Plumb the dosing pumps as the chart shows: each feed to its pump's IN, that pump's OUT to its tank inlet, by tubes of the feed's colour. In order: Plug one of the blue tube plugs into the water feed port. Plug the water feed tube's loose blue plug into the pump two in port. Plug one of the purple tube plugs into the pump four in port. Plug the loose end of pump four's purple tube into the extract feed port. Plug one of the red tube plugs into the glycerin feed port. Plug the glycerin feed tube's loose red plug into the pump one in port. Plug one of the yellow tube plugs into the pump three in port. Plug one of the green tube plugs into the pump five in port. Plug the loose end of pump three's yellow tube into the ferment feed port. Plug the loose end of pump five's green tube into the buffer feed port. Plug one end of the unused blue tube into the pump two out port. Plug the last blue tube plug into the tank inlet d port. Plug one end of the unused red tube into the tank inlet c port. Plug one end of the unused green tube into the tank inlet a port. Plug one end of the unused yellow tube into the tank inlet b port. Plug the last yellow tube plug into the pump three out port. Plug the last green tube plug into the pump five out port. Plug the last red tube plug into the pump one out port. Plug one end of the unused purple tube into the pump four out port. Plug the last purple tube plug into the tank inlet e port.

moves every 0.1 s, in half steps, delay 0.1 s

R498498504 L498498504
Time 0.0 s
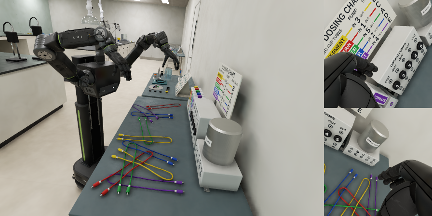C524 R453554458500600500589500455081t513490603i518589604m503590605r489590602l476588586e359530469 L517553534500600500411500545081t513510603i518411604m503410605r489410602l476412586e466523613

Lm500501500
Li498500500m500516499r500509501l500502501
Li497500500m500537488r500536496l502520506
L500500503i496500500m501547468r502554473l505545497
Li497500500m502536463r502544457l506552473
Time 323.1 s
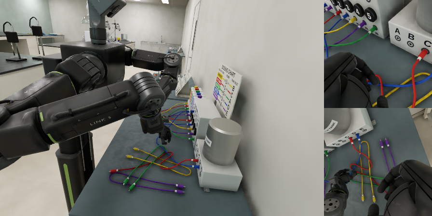C524 R496565374482532593541588478011t514523590i515556592m505536563r491534555l482533550e425549313 L516625422524589461453476415011t514477591i514444592m506463562r491466555l482467550e515537473

hold
hold
hold
L487504499496498505500
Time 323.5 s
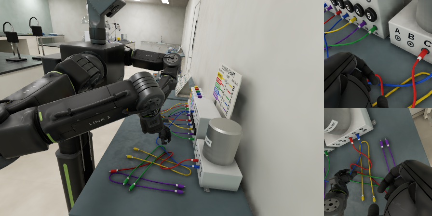C524 R496565374482532593541588478011t514523590i515556592m505536563r491534555l482533550e425549313 L516625421524589461452476415011t514477591i514444592m506463562r491466555l482467550e515537473

L464516494490492517500e500510500
L432530484482482537500e500524503
L393542471472472557500e499538506
L354542454464458577500e499552513
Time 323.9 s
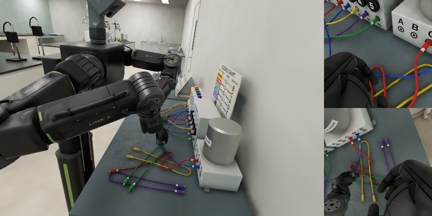C524 R496565374482532593541588478011t514523590i515556592m505536563r491534555l482533550e425549313 L511627420518589458459468415011t514477591i514444592m506463562r491466555l482467550e515539474

L317530436456442597500e496566515
L293500417452426615500e492578520
L287460394452408632500e488590528
L305414374455392647500e480600531
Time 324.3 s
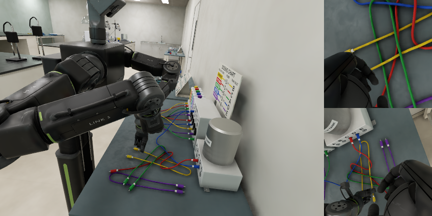C524 R496565374482532593541588478011t514523590i515556592m505536563r491534555l482533550e425549313 L482633409490578439510439421011t514477591i514444592m506463562r491466555l482467550e514549475

L347374361462376660500e473606534
L410348356473364669500e463612538
L484344364485356675500e453616541
L557368383498354680500e443620543
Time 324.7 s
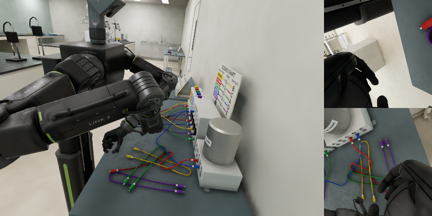C524 R496565374482532593541588478011t514523590i515556592m505536563r491534555l482533550e425549313 L453614385487547413594477473011t514477591i514444592m506463562r491466555l482467550e511565480

L613414414508354681500e431618544
L647474454519358675500e423614543
L653536494529364668500e417606542
L637588530535374657500e417594539
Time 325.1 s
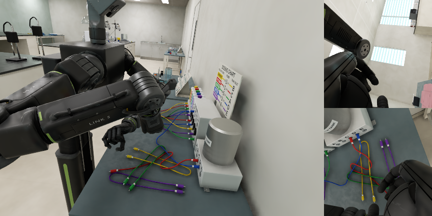C524 R496565374482532593541588478011t514523590i515556592m505536563r491534555l482533550e425548313 L468597368514552415554567550011t514477591i514444592m506463562r491466555l482467550e502583486

L603622559541386643500
L564638580543400626500
L528636588546416610500
L500620586543432592500e445538519
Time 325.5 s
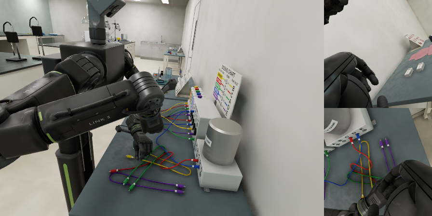C524 R496565374482532593541588478011t514523590i515556592m505536563r491534555l482533550e425549313 L488615376506579440450555567011t514477591i514444592m506463562r491466555l482467550e489597492

L485596575538448571500e458526513
L480570558529462551500e470518509
L483542539519476530500
L490520520510488515500
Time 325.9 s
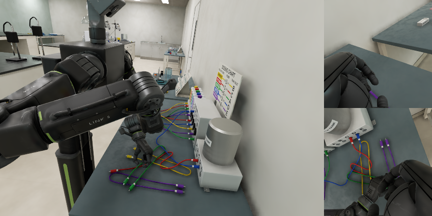C524 R496565374482532593541588478011t514523590i515556592m505536563r491534555l482533550e425548313 L486633389483588457414508550011t514477591i514444592m506463562r491466555l482467550e480602496

hold
hold
hold
L500502503
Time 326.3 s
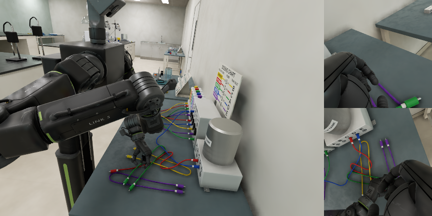C524 R496565374482532593541588478011t514523590i515556592m505536563r491534555l482533550e425548313 L485636391479589460411500546011t514477591i514444592m506463562r491466555l482467550e479603496

L498516504
L498534504
L497546502
L497550502
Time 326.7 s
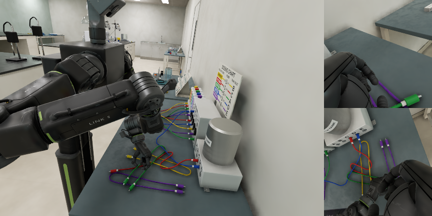C524 R496565374482532593541588478011t514523590i515556592m505536563r491534555l482533550e425548313 L485639391479589460411500546011t514477591i514444592m506463562r491466555l482467550e478604496

L497544502
L497532502
L500518503
hold
